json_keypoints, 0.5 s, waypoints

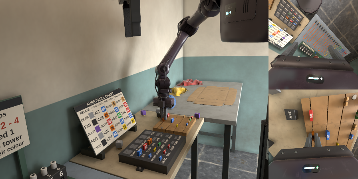R 250 -468 39, 0 0 -100, -80 61 0, 9. L 499 115 515, 0 0 -100, 0 100 0, 110. Base. Camera 578 645 498, -14 -96 -24, -99 16 -5
{"right": {"points": [250.8, -468.4, 159.3, 261.8, -477.1, 39.3, 239.1, -459.8, 39.3]}, "left": {"points": [499.1, 114.8, 635.5, 498.9, 180.0, 515.6, 498.9, 50.0, 515.4]}, "base": [0.0, 0.0, 0.000]}

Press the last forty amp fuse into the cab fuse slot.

{"right": {"points": [250.8, -467.8, 174.4, 258.5, -473.8, 54.3, 242.5, -461.7, 54.4]}, "left": {"points": [499.0, 114.8, 635.6, 498.6, 180.0, 515.7, 498.6, 50.0, 515.5]}, "base": [0.0, 0.1, 0.000]}
